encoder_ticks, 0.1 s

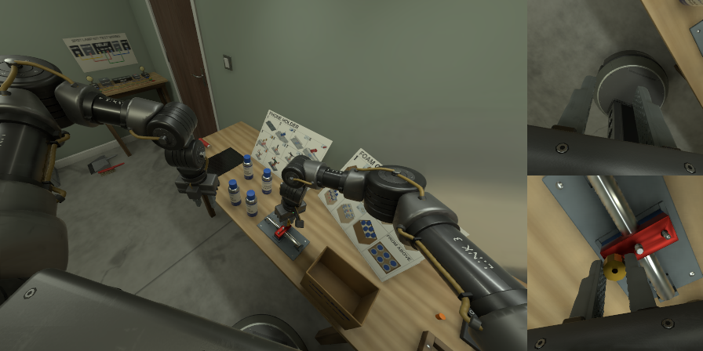R joints 77 -6 -104 65 -74 -7 122, 519 13 68, 1 -1 -100, -64 77 -1, 21. L joints 110 44 -116 129 -71 3 0, 420 289 242, 0 0 -100, 14 -99 0, 39. Torso joints 829. Base. Camera 129 20 727, 68 17 -71, 24 -97 0
2925,1980,868,2785,1210,1967,3434,21,3296,2549,723,3512,1236,2086,2051,39,829,0,0,2048

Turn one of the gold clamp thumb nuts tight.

2923,1981,871,2780,1210,1974,3433,31,3296,2549,723,3513,1236,2086,2051,39,829,0,0,2048
